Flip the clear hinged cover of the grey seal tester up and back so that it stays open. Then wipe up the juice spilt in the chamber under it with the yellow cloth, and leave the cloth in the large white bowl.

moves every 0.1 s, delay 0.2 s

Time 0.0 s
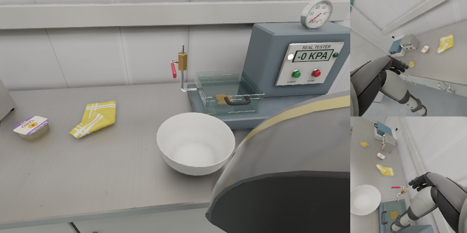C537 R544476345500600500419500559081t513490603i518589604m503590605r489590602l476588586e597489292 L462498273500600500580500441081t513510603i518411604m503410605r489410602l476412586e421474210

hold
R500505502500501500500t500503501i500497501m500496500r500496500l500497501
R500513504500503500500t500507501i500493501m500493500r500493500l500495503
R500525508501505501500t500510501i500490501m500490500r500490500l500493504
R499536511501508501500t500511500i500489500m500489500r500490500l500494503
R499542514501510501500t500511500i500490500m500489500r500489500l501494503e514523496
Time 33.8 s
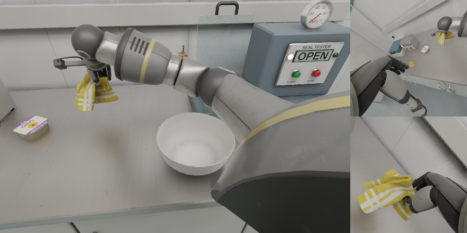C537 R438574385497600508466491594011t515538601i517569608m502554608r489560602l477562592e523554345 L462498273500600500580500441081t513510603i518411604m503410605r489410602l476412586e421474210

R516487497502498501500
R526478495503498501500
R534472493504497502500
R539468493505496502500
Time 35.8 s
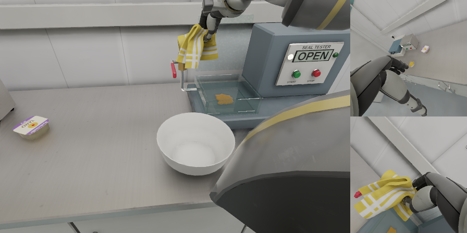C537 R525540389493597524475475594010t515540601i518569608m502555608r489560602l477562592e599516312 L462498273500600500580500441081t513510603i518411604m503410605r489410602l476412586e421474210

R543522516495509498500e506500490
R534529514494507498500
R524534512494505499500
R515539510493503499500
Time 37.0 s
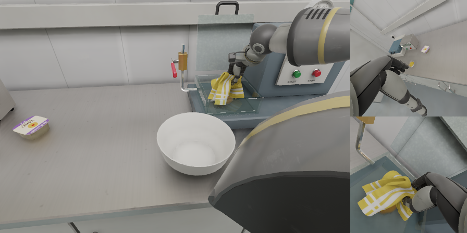C537 R550580400500600502488498599010t515539601i517569608m502555608r489560602l477562592e598518313 L462497273500600500580500441081t513510603i518411604m503410605r489410602l476412586e421474210

R500517500
R499509500
hold
hold
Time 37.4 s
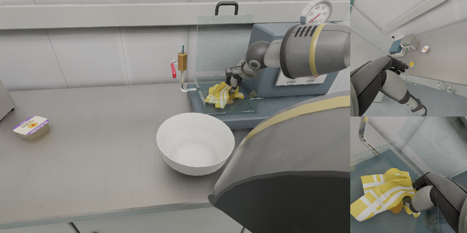C537 R549590401499600502488498599010t515539601i517569608m502555608r489560602l477562592e597521316 L462498273500600500580500441081t513510603i518411604m503410605r489410602l476412586e421474210

hold
hold
hold
hold
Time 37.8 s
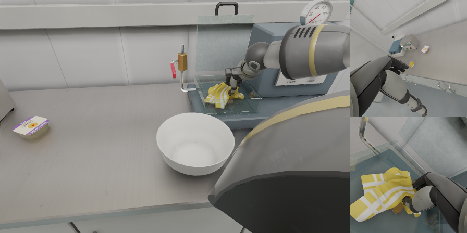C537 R549590401500600502488498599010t515539601i517569608m502555608r489560602l477562592e597521316 L462498273500600500580500441081t513510603i518411604m503410605r489410602l476412586e421474210

hold
hold
hold
hold
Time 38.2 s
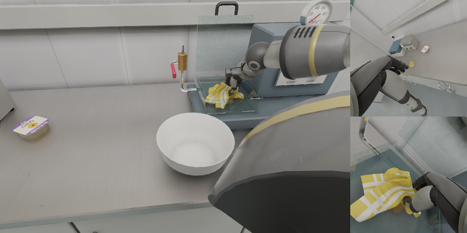C537 R549590401500600502488498599010t515539601i517569608m502555608r489560602l477562592e597521316 L462498273500600500580500441081t513510603i518411604m503410605r489410602l476412586e421474210

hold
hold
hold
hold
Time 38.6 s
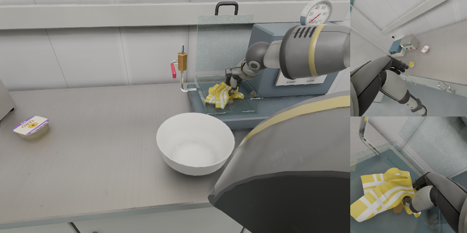C537 R549590401499600502488498599010t515539601i517569608m502555608r489560602l477562592e597521316 L462498273500600500580500441081t513510603i518411604m503410605r489410602l476412586e421474210

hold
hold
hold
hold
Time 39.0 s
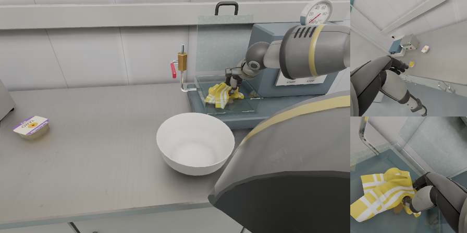C537 R549590401499600502488498599010t515539601i517569608m502555608r489560602l477562592e597521316 L462498273500600500580500441081t513510603i518411604m503410605r489410602l476412586e421474210

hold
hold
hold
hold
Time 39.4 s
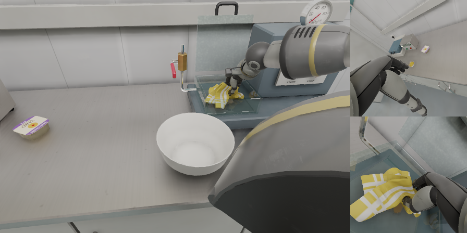C537 R549590401499600502488498599010t515539601i517569608m502555608r489560602l477562592e597521316 L462498273500600500580500441081t513510603i518411604m503410605r489410602l476412586e421474210

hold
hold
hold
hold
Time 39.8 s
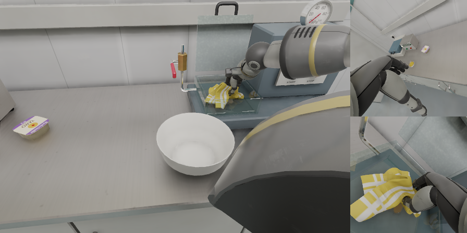C537 R549590401500600502488498599010t515539601i517569608m502555608r489560602l477562592e597521316 L462498273500600500580500441081t513510603i518411604m503410605r489410602l476412586e421474210

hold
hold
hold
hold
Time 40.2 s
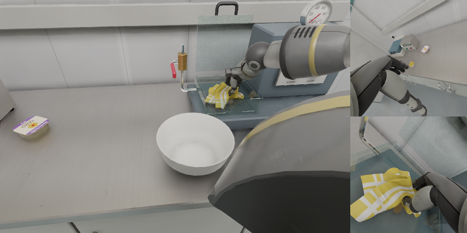C537 R549590401499600502488498599010t515539601i517569608m502555608r489560602l477562592e597521316 L462498273500600500580500441081t513510603i518411604m503410605r489410602l476412586e421474210

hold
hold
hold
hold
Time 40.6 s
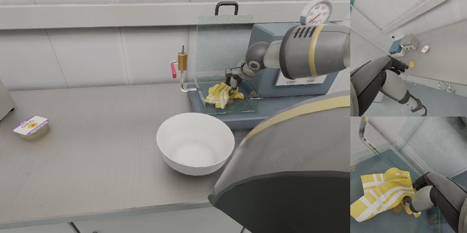C537 R549590401499600502488498599010t515539601i517569608m502555608r489560602l477562592e597521316 L462498273500600500580500441081t513510603i518411604m503410605r489410602l476412586e421474210

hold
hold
R492501504
R483502509
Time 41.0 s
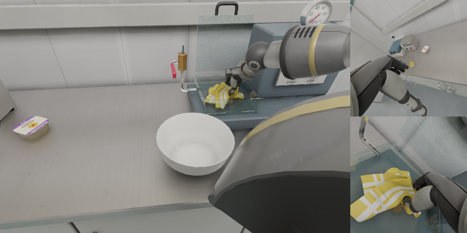C537 R549590401499600502488498599010t515539601i517569608m502555608r489560602l477562592e597521316 L462498273500600500580500441081t513510603i518411604m503410605r489410602l476412586e421474210

R481504512
R488504513
R506502510
R522502504
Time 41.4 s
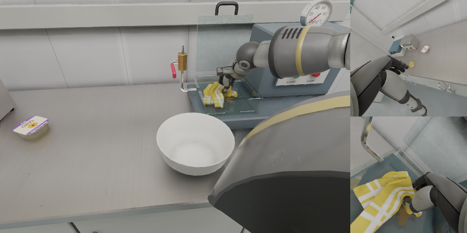C537 R543591405499600502488498599010t515539601i517569608m502555608r489560602l477562592e593523320 L462498273500600500580500441081t513510603i518411604m503410605r489410602l476412586e421474210

R526502491
R518501479
R509501472e514491480
R501502470e512494482
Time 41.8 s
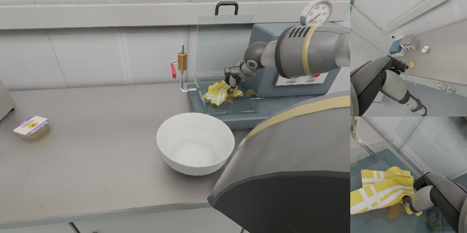C537 R551591404499600502488498599010t515539601i517569608m502555608r489560602l477562592e594522319 L462498273500600500580500441081t513510603i518411604m503410605r489410602l476412586e421474210

R488502478
R475501488
R470501499
R473501509
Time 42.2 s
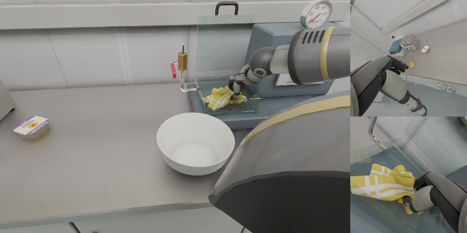C537 R547591393500600502488498599010t515539601i517569608m502555608r489560602l477562592e599519313 L462498273500600500580500441081t513510603i518411604m503410605r489410602l476412586e421474210

R483502521
R493502529
R505501527
R515501521
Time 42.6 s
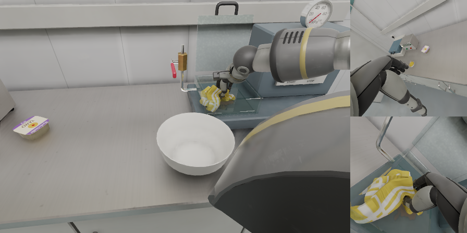C537 R540591399500600502488498599010t515539601i517568608m502554608r489560602l477562592e595522318 L462498273500600500580500441081t513510603i518411604m503410605r489410602l476412586e421474210

R525502512
R529502503
R523502488e512494485
R513502475
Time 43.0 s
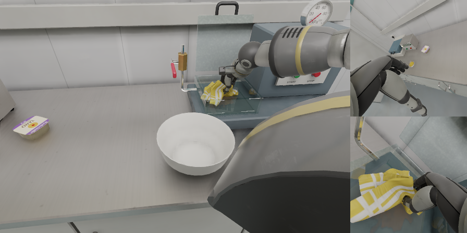C537 R549591406499600502488498599010t515539601i517569608m502555608r489560602l477562592e594522320 L462498273500600500580500441081t513510603i518411604m503410605r489410602l476412586e421474210

R503502470
R495502471
R482502481
R473502492
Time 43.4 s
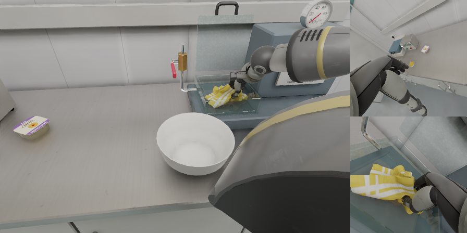C537 R551591395499600502488498599010t515539601i517569608m502555608r489560602l477562592e599519312 L462498273500600500580500441081t513510603i518411604m503410605r489410602l476412586e421474210

R472502506
R478502517
R486502526
R495502528
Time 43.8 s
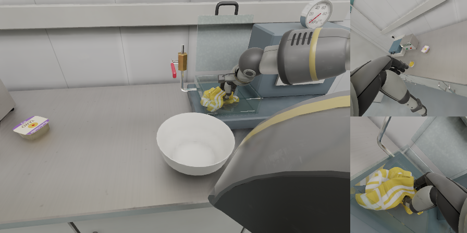C537 R541591396500600502488498599010t515539601i517569608m502554608r489560602l477562592e596521317 L462498273500600500580500441081t513510603i518411604m503410605r489410602l476412586e421474210

R507499513
R518494496e509496489
R520481492
R516468495
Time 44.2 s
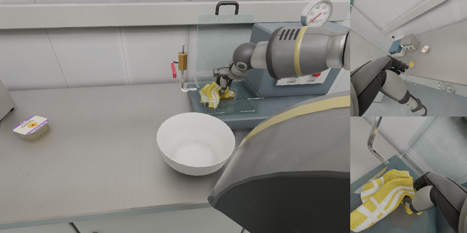C537 R542590402500600502488498599010t515539601i517569608m502555608r489560602l477562592e593523320 L462498273500600500581500441081t513510603i518411604m503410605r489410602l476412586e421474209

R511461499501500500500
R508458501502498500500
R507455502506495501500
R507453502509493502500e511497483
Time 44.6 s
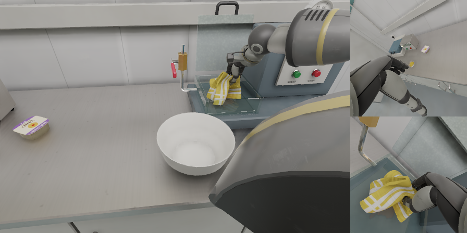C537 R549576400499600503487497599010t515539601i517569608m502555608r489560602l477562592e598519314 L462498273500600500580500441081t513510603i518411604m503410605r489410602l476412586e421474210

R506454501511491503500e511500482
R505458501511491503500e510500484
R504468501509493502500e507501489
R503480500506495501500
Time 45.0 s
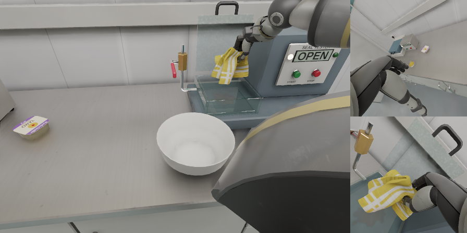C537 R551556401495598517476483595009t516540601i517569608m502555608r489560602l477562592e602517307 L462498273500600500580500441081t513510603i518411604m503410605r489410602l476412586e421474210

R501491500
hold
R500500501
hold
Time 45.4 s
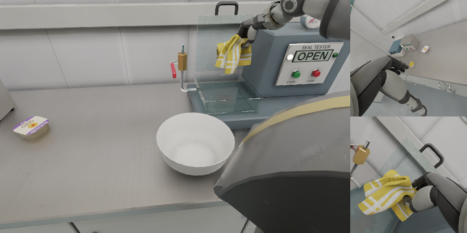C537 R552548401493597523470475592009t516541600i517569608m502554608r489560602l477562592e604518303 L462498273500600500580500441081t513510603i518411604m503410605r489410602l476412586e421474210

hold
hold
hold
hold
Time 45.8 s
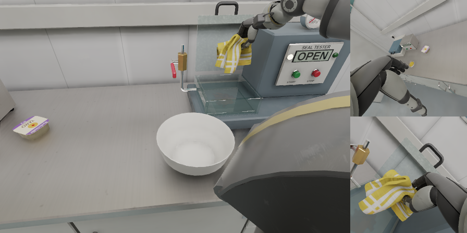C537 R552548402493597523470475592009t516541600i517569608m502554608r489560602l477562592e604518303 L462498273500600500580500441081t513510603i518411604m503410605r489410602l476412586e421474210

hold
hold
hold
hold
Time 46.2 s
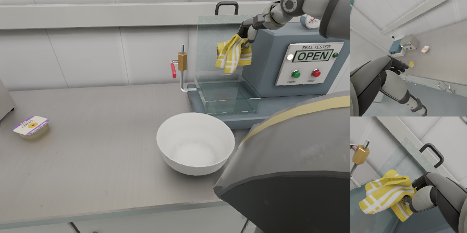C537 R552548402493597523470475592009t516541600i517569608m502554608r489560602l477562592e604518303 L462498273500600500580500441081t513510603i518411604m503410605r489410602l476412586e421474210

hold
hold
hold
hold
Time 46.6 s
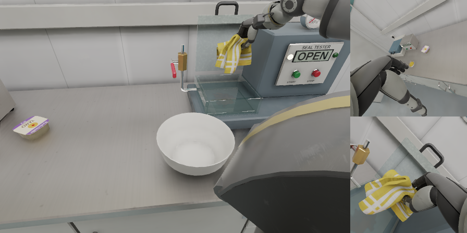C537 R552548402493597523470475592009t516541600i517569608m502554608r489560602l477562592e604518303 L462498273500600500580500441081t513510603i518411604m503410605r489410602l476412586e421474210

hold
hold
hold
R495501492500497500500
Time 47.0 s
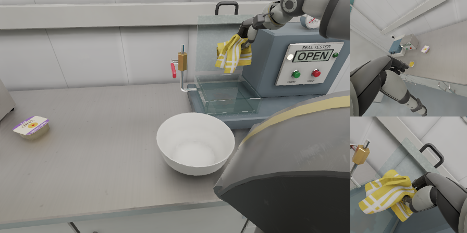C537 R552548402493597523470475592009t516541600i517569608m502554608r489560602l477562592e604518303 L462498273500600500580500441081t513510603i518411604m503410605r489410602l476412586e421474210

R489502483499493500500
R482504473498489500500
R477505466497486500500
R474506462496484500500
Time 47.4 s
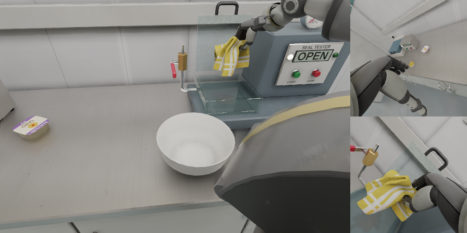C537 R549549397491597522464476590008t517541600i516569608m502554608r489560602l477562592e605518302 L462498273500600500580500441081t513510603i518411604m503410605r489410602l476412586e421474210

R473507460496483499500e505506490
R472507459496482499500
R472506459496482500500
R472507459496483500500
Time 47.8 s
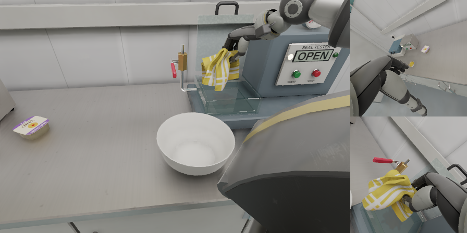C537 R536552377487598513440482578008t518541600i516569608m502553608r489560602l477562592e608519296 L462498273500600500580500441081t513510603i518411604m503410605r489410602l476412586e421474210

R473509459496483499500t498517490
R474515462496484499500
R477521467496487499500e500506504
R482527474497490499500l500499500e499505505
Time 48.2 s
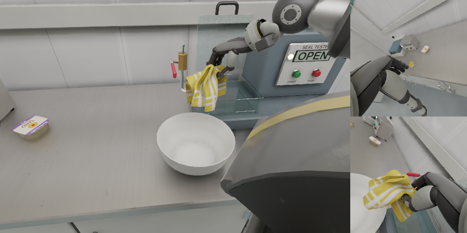C537 R525556361486599505423486563007t520541600i516569608m502552607r489560602l477562592e609520294 L462497273500600500580500441081t513510603i518411604m503410605r489410602l476412586e421474210

R487531481498493498500m502484493e498502506
R491535488498496498500
R494537493498499498500
R497537495498500498500r500499500
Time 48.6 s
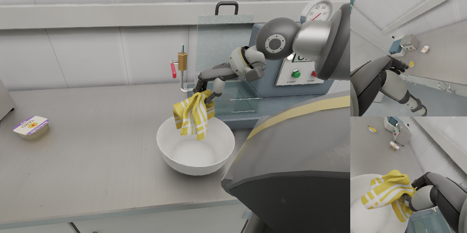C537 R517568350488599500415490552006t520542600i516569608m501551607r489560602l477561592e608522296 L462498273500600500580500441081t513510603i518411604m503410605r489410602l476412586e421474210

R498537495498500498500
R497537496498500498500e494504514
R497535497499500498500e494507514
R498526498499500498500t497517489i501494499
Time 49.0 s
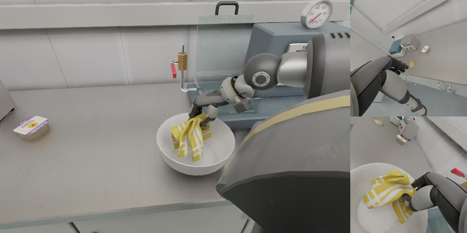C537 R516587347491600496415495552006t520541600i516569608m501551607r489560602l477561592e605521302 L462498273500600500580500441081t513510603i518411604m503410605r489410602l476412586e421474210

R499516498t497517490m503486494
R500508499500500499500t495506496i501497499m502493496r500503501l500503501
Rt493483504i501502499m502510500r500509501l500507501
Rt492466505i502504499m501518499r501509501l500512500
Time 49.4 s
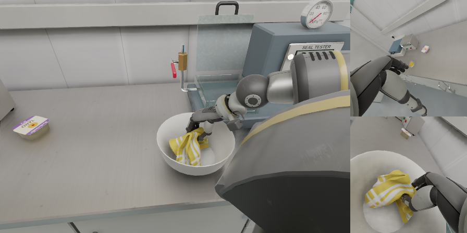C537 R515595347493600496415497552006t520541600i516568607m501552607r489560602l477562592e604523306 L462498273500600500580500441081t513510603i518411604m503410605r489410602l476412586e421474210

Rt492463504i502504498m502519498r501511499l500508499
Rt495469499m502516497r500507499l500505499
Rt499489499m501507499l500503499
Rt500499500i500501500m500502500
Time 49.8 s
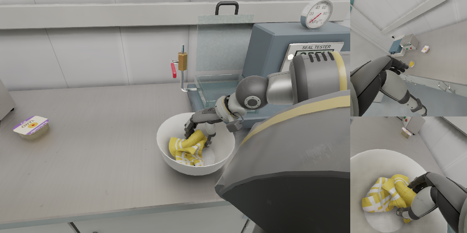C537 R515595347494600496414497552054t512506605i518572605m503571605r490572602l477573592e604523306 L462498273500600500580500441081t513510603i518411604m503410605r489410602l476412586e421474210

Rt501504500
hold
Rt500502500
hold
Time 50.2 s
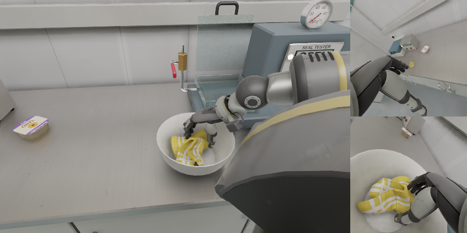C537 R515595347494600496414497552056t513505604i518573605m503574605r489574602l477575591e604523306 L462498273500600500580500441081t513510603i518411604m503410605r489410602l476412586e421474210

hold
R500494500t500498500i500502500m500502500r500503500l500501500
R500487500
R500481499r500502500l500502500
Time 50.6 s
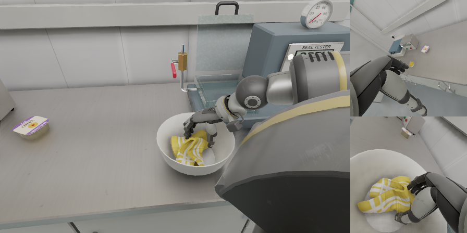C537 R515594347494600496415497552056t512505604i518574605m503574605r489574602l477576591e604523305 L462498273500600500580500441081t513510603i518411604m503410605r489410602l476412586e421474210

R500476500
R500473500t500496500i500504500m500504500r500503500l500504499e504499491
R500471500500500501500t500492500i500507500m500507500r500507500l500506497e505501491
R500467500501500502500t500490500i499509500m500510500r500510500l500507497e505500490
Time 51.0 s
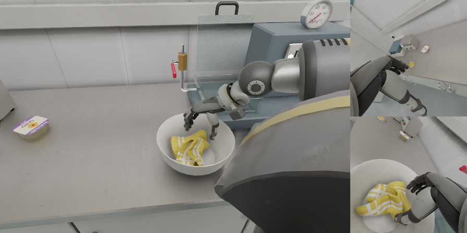C537 R516584347494600496415497552060t512503604i518576605m503576605r489577602l477577591e605521302 L462498273500600500580500441081t513510603i518411604m503410605r489410602l476412586e421474210

R500463500501500502500t500489499i500509499m500511500r500511500l499509496e505499490
R500461500501500502500i500507499l499506497e504500492
R500461500501500502500e503501493
R501466500501500502500l500502499
